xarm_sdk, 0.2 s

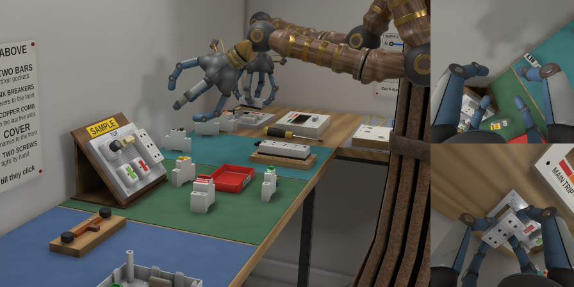R 685 -156 75, 5 2 -100, -29 96 0, 42, tips 0 -30 178, 55 0 178, 0 31 178, -56 0 178. L 462 419 182, 67 31 -67, 43 -90 1, 88, tips 0 54 179, 54 0 179, 0 -54 179, -54 0 179. Camera -686 1543 526, 65 -71 -28, -73 -68 3
right.set_servo_cartesian([685.0, -155.9, 74.6, 179.8, 3.3, -163.4])
right.set_gripper_position(181)
right.move_thumb(0.0, -29.8, 178.1)
right.move_index(55.0, 0.1, 178.5)
right.move_middle(0.0, 31.5, 178.4)
right.move_ring(-56.2, 0.1, 178.3)
left.set_servo_cartesian([462.4, 419.2, 181.8, 179.5, -47.9, 25.7])
left.set_gripper_position(383)
left.move_thumb(0.0, 53.7, 179.1)
left.move_index(53.6, 0.2, 178.9)
left.move_middle(-0.1, -54.0, 179.1)
left.move_ring(-53.7, 0.1, 178.9)

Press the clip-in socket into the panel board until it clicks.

right.set_servo_cartesian([687.1, -161.5, 59.2, 179.8, 1.0, -161.9])
right.set_gripper_position(117)
right.move_thumb(0.0, -20.1, 173.5)
right.move_index(40.0, 0.0, 174.3)
right.move_middle(0.0, 17.3, 171.7)
right.move_ring(-42.0, 0.0, 174.8)
left.set_servo_cartesian([462.4, 419.2, 181.9, 179.5, -48.0, 25.8])
left.set_gripper_position(382)
left.move_thumb(0.0, 53.3, 179.0)
left.move_index(54.2, 0.2, 178.8)
left.move_middle(0.0, -54.1, 179.1)
left.move_ring(-53.8, 0.0, 178.8)
